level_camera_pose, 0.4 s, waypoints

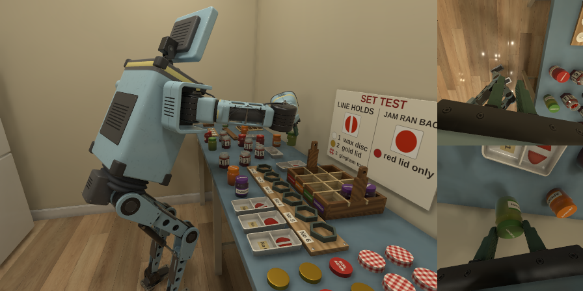R 397 336 1202, 39 87 31, -62 1 78, 46. L -272 236 1446, -1 100 0, 100 1 -1, 22. Base. Camera 460, 0 32 95, 100 1 0
R599584551539587531438501578046 L432559612499600500600501499022 B500500500

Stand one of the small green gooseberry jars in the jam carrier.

R606576515548587513472500596036 L432559611
